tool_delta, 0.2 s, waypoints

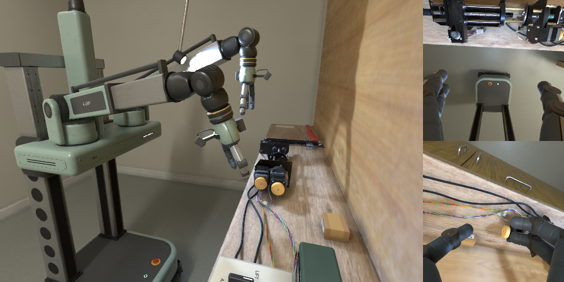R 78 240 571, 35 93 6, -15 -1 99, 49, tips 0 -37 136, 12 29 131, -12 29 131. L 130 121 886, 0 100 0, -31 0 -95, 126, tips 0 75 145, 12 -74 147, -12 -74 147. Camera 1224, 0 27 96, 100 0 0

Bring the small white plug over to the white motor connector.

R480503543498494494490t500507497i500496499m500496499 L500500500
